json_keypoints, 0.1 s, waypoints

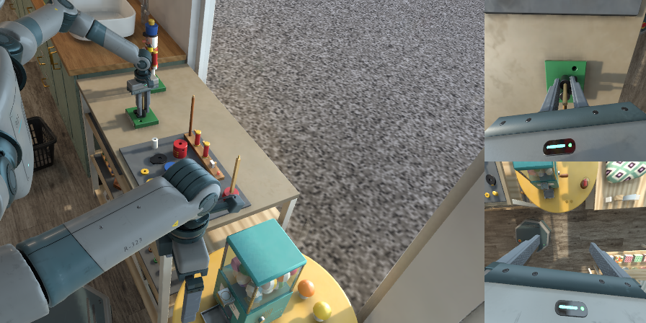R 408 -495 483, 0 0 -100, 0 -100 0, 128. L 515 616 58, 1 1 -100, -93 -36 -1, 26. Base. Camera 284 -872 1168, 35 66 -67, 93 -33 16
{"right": {"points": [408.2, -495.2, 602.9, 408.0, -421.1, 483.0, 408.0, -569.1, 482.8]}, "left": {"points": [514.4, 615.2, 177.6, 493.8, 607.9, 57.4, 536.2, 624.4, 57.7]}, "base": [0.0, 0.0, 0.000]}

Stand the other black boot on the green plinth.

{"right": {"points": [407.8, -495.7, 602.4, 407.8, -421.6, 482.5, 407.7, -569.6, 482.3]}, "left": {"points": [514.9, 616.1, 175.9, 498.3, 609.7, 55.9, 531.8, 622.5, 56.0]}, "base": [-0.1, -0.8, -0.001]}
